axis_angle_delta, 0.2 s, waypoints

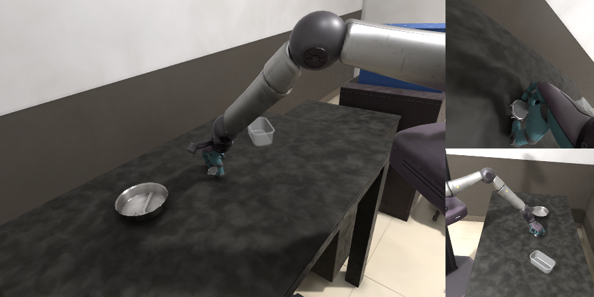R 450 559 0, 2 -4 -100, 90 44 0, 31, tips 16 15 107, 16 79 108, 6 44 75, -10 40 66, -21 39 59. Camera -364 513 537, 88 1 -48, -4 -99 -9

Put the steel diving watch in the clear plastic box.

position: 0.0 0.0 -0.5; rotation: 0.01 0.09 1.00 0.3; gripper: 3.2; thumb: 0.0 0.0 0.0; index: 0.0 0.0 0.0; middle: -0.1 0.0 0.0; ring: 0.0 0.0 0.0; little: 0.0 0.0 0.0
